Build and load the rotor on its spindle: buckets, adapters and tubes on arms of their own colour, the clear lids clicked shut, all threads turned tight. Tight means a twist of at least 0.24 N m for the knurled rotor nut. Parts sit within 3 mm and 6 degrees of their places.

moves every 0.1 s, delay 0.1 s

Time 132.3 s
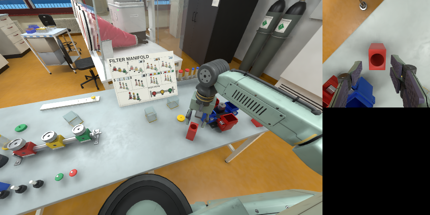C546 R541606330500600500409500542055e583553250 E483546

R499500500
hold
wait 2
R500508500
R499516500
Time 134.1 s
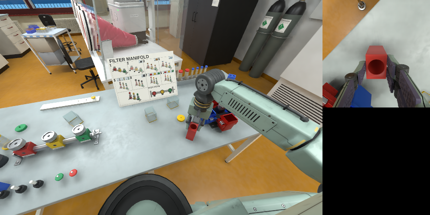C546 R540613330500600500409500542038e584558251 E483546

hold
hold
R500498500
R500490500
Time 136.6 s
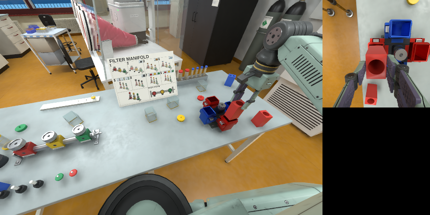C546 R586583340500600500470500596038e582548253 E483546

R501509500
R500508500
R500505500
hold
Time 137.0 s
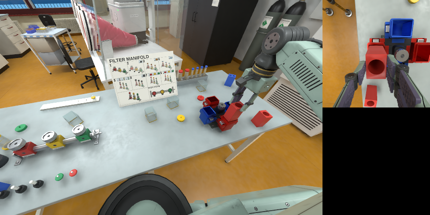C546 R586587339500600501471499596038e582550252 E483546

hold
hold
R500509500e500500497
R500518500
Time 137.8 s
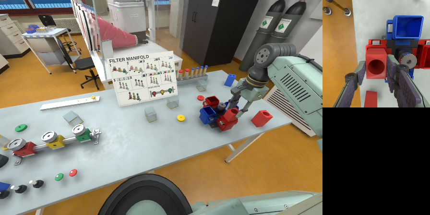C546 R586596339500600501470499596038e584554250 E483546

R500518500
R500511500
R500505499
hold
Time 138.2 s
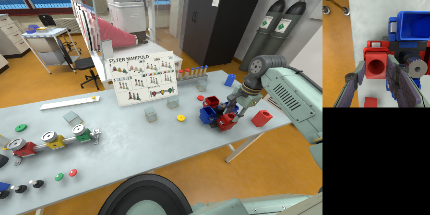C546 R586605339500600501470499596038e585559250 E483546

hold
R500501500
R500501500500500500515
Re499496499
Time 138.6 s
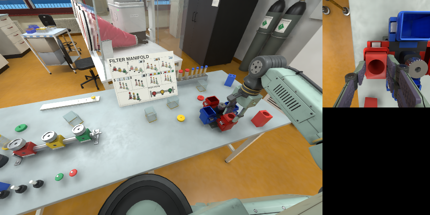C546 R586605339500600501471499596038e585559250 E483546

R500501500
hold
R500497500
R499487500
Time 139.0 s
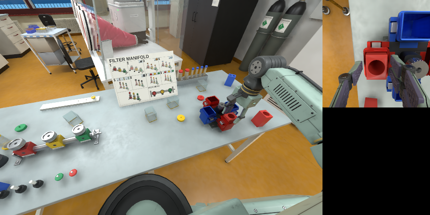C546 R586605339500600501471499596053e585558249 E483546

R494477498500499500500
R477476493500498500500
R460481488500496500500e497488492
R450490486500495500500e497489491
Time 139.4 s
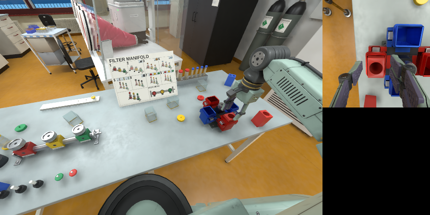C546 R579597337500600501469499595053e584555249 E483546

R447496485499494500500e498493493
R446500484499494501500e499496495
R446501484499494501500e499496498
R446502485500493501500e499496501
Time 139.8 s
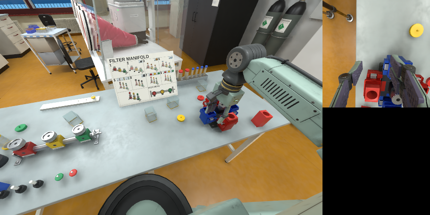C546 R558595331500600501461499592053e583552245 E483546

R445502485500492501500e499496505
R445502485499492501500e498493510
R444502484499492501500
R445502484500491501500
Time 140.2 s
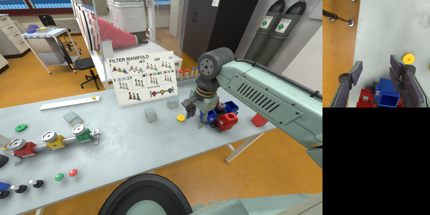C546 R535596324500600501451500587053e582549247 E483546

R445501484500491501500
R445501484499491501500e493487526
R446502485499491501500e491487531
R446502485500490501500e491499543
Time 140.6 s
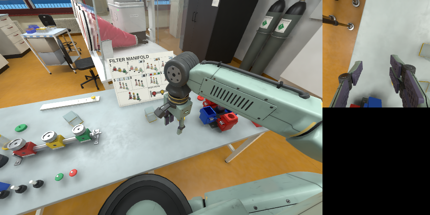C546 R512596317501600501440500580053e580545256 E483546

R445501485500490501500e489500548
R444501484500490501500e483501555
R445502484499490501500e477499558
R445502484499490501500e471502562
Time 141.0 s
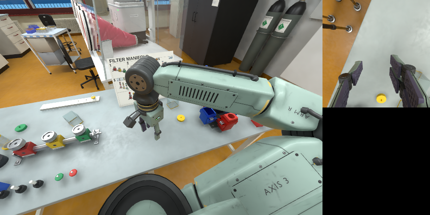C546 R489597311501600501429500570053e574543276 E483546

R445502485500489501500e463503563
R445501485500489501500e456508564
R445501484499489501500e449503558
R446501484499490501500e443504553
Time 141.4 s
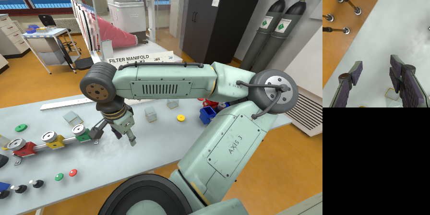C546 R466597304501600501419500558053e559543302 E483546

R445502484500490501500e439499545
R445502485500490501500e436503539
R446501485500490501500e435506533
R446501485500490501500
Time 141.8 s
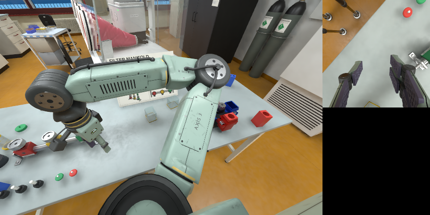C546 R446598298501600500412500547053e532543322 E483546

R446501484500490501500
R445501484500490501500e433509515
R445501485500490501500e433514511
R445503485500491501500
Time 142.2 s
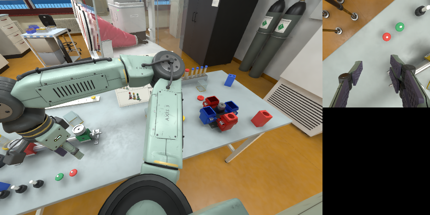C546 R420599290501600500405500532053e504544330 E483546

R445502484500491501500
R446501484500491501500
R445501485500491501500
R446501486500492501500e449501485
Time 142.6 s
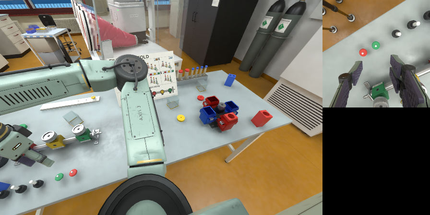C546 R397599283501600500402501520053e478546329 E483546

R445501485500492501500e449501481
R445501485500492501500e451502478
R445502485500493501500
R445502486501494502500
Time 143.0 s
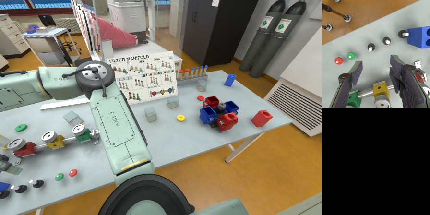C546 R377600277501600500400501509053e455548321 E483546

R445502486501494502500
R446505486500494501500e457507466
R450509487500495501500e462508466
R462513491e472510474
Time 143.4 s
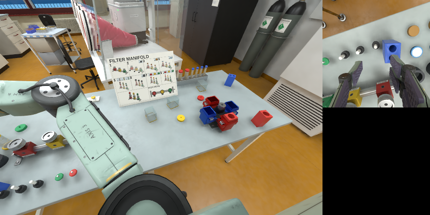C546 R355601271501600500400501500053e436551308 E483546

R476516495501498502500e484509485
R489511499e494506495
hold
R500500502
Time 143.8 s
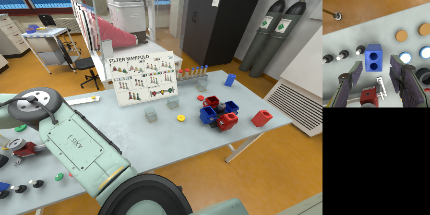C546 R343606267500600500400500497053e427555299 E483546

hold
hold
hold
R503507499500499500500
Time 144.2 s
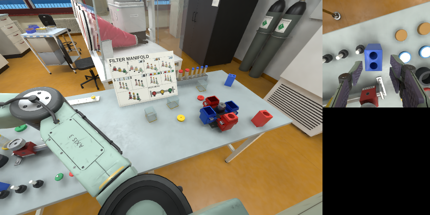C546 R343606268500600500400500497053e427555300 E483546

R505514499
R504517499
R501514500
R500508500
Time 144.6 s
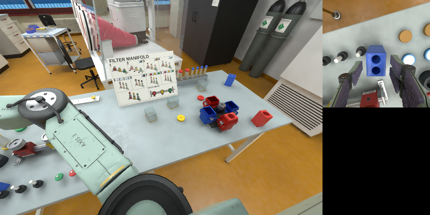C546 R345612267500600500400500496053e428557302 E483546

hold
hold
hold
R500500500499500500460
R500500500499500500460
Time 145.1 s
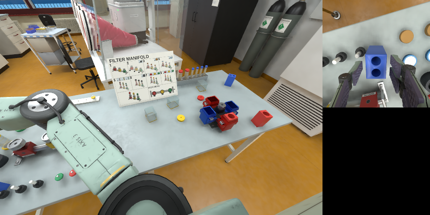C546 R345613267500600500400500496053e428558302 E483546

R500500500500500500460
R500500500500500500460
R500500500500500500460
R500500500500500500490
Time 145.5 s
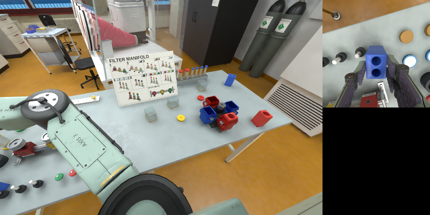C546 R345613267500600500400500496038e428558302 E483546

R500500500500500500490
R500500500500500500490
R500495500
R500485500
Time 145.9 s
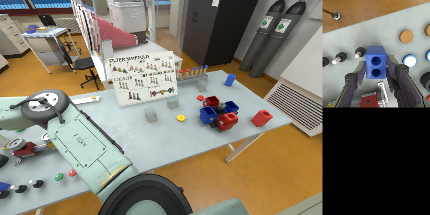C546 R345613267500600500400500496038e428558302 E483546

R502470501500499500500e501484496
R504457502e504476495
R510449504500499500500e507473497
R517449506e512475502
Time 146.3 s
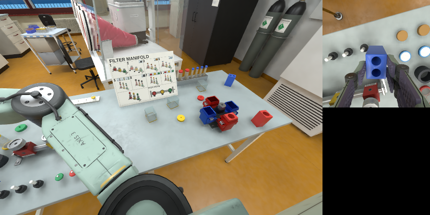C546 R346599268499600500400499495038e429552301 E483546

R526455510500499500500e519477510
R536464514500498499500e529481519
R545476517e537485526
R550488519500499499500
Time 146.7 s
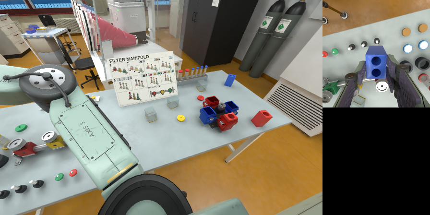C546 R359582273500600500400500493038e438543305 E483546

R552496519500499499500
R553499520500498499500
R553500520500498499500e549500526
R553501521500498499500e551500523
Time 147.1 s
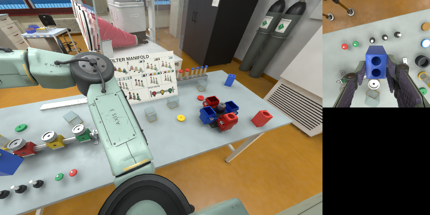C546 R380580281499600500400499491038e457541318 E483546

R553500521e551503520
R553500520499498499500e551507517
R552501519e551508514
R554501520500498499500
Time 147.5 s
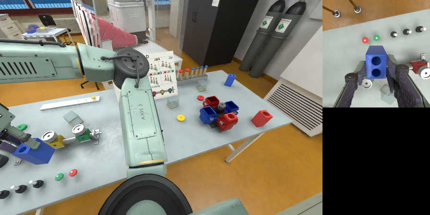C546 R402580289499600500401499488038e478542327 E483546

R553500520500498499500
R552500520500498499500e554512504
R553500520500498499500e561501495
R553501520500498499500e564499490
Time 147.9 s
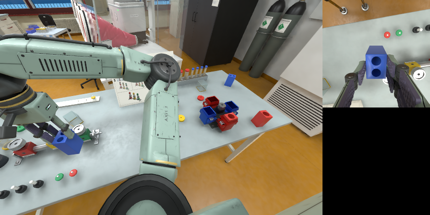C546 R424580298499600501401499486038e501546331 E483546

R554500520500498499500e565497483
R553500520499498499500e562502480
R553500520499498499500e562501474
R553500520500498499500e561499468
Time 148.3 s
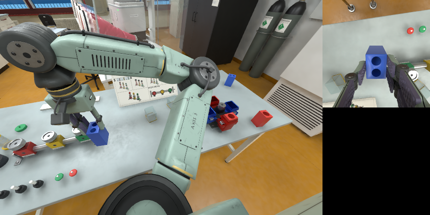C546 R447580306499600500402499483038e528546325 E483546

R553500520500498500500e557499463
R553500520500498500500e554499458
R552500520500498499500e548497455
R552500520500498499500e541499455
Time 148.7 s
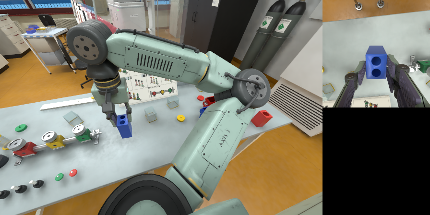C546 R469580315499600500402499480038e553547310 E483546

R552500520500498499500e537499454
R554500520e532497452
R552499520501498499500e526499457
R553499520e521500460
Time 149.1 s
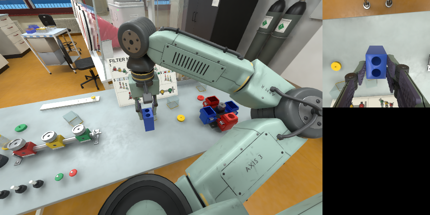C546 R488580322499600500403499477038e569546290 E483546

R553500520500498500500e517501464
R551500520500498500500e512497467
R552500520e508496471
R552499520501499499500e508503478
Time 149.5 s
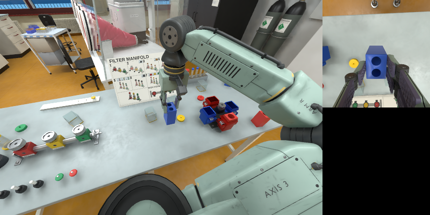C546 R513580332499600500403499474038e576547275 E483546

R552500520501498499500e505501482
R552500521e502495484
R553499521500499499500e502498489
R552499520e503505496
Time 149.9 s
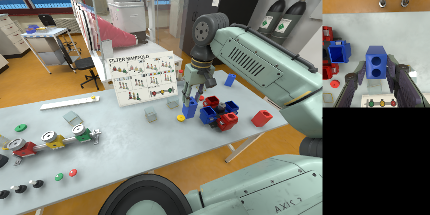C546 R535580340499600500404499472038e579546266 E483546

R551502520501499499500e503508501
R551503520e501504503
R543506518500499500500e498496501
R532509513e498494500
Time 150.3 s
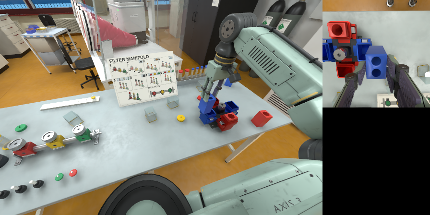C546 R557581348499600500404499471038e580549265 E483546

R518509508e499497500
R507505504501500499500
hold
hold
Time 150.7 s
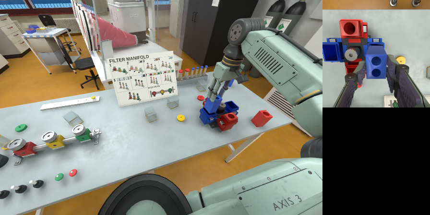C546 R564584351499600500405499470038e579547265 E483546

hold
R499503500
R499506500
R500508500
